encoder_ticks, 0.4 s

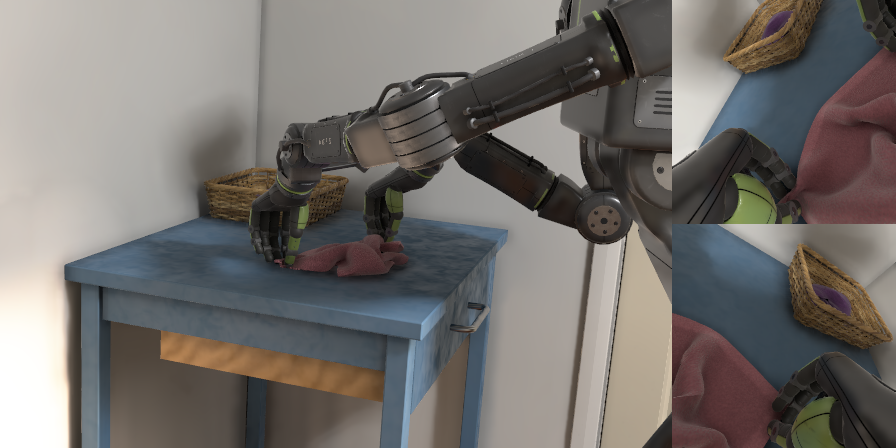R joints -14 6 11 128 -11 -85 33, 344 -344 822, 0 2 -100, 74 -67 -1, 5, tips 15 36 124, 21 59 125, 4 53 125, -12 52 122, -27 58 109. L joints 62 -8 -86 53 64 -42 -2, 502 -188 816, 1 0 -100, -45 89 0, 9, tips 15 -32 125, 21 -58 126, 4 -55 126, -12 -51 122, -28 -56 110. Torso joints 462. Base. Camera 380 1220 1174, 3 -98 -21, -100 -4 6
1893,2121,2178,3508,1928,1080,2428,5,15,36,124,21,59,125,4,53,125,-12,52,122,-27,58,109,2752,1962,1070,2648,2774,1568,2025,9,15,-32,125,21,-58,126,4,-55,126,-12,-51,122,-28,-56,110,462,0,0,2048

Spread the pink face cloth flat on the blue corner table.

1888,2118,2178,3509,1926,1084,2429,0,15,42,124,21,52,125,4,51,125,-12,51,122,-27,53,109,2748,1968,1069,2655,2771,1571,2027,0,15,-40,125,21,-49,125,4,-46,126,-12,-47,121,-27,-49,110,462,0,0,2048
